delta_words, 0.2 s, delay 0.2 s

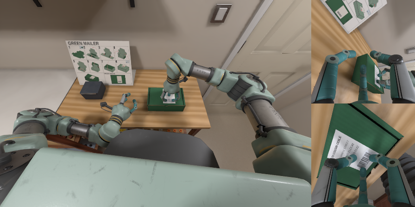R 86 518 381, 0 100 0, -2 0 -100, 36, tips 0 -26 147, 22 13 146, -23 13 147. L -151 482 349, 19 24 95, 4 -97 24, 40, tips 0 28 147, 25 -14 147, -24 -14 147. Base. Head 6 56. Camera 1458, 0 84 55, 100 0 0

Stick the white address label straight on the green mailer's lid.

R right 59 up 45 near 1 tipaway 0 open 1t500500500i500500500m500500500 L left 1 up 1 tipaway 0 close 1i500500500m500500500 B500500500
